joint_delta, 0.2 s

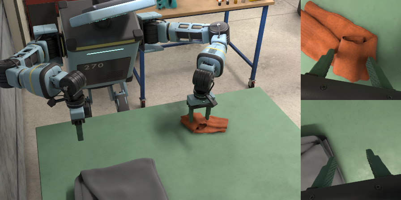R joints 133 33 -89 83 94 -95 -36, 598 -195 164, 9 -1 -100, -99 6 -9, 61. L joints 136 57 -112 102 96 -79 41, 517 331 40, 1 -1 -100, -3 -100 1, 66. Torso joints 351. Base. Camera 1702 -267 1091, -77 24 -59, 30 95 0

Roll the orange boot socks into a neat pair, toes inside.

L487500500493499510493500 B500500500
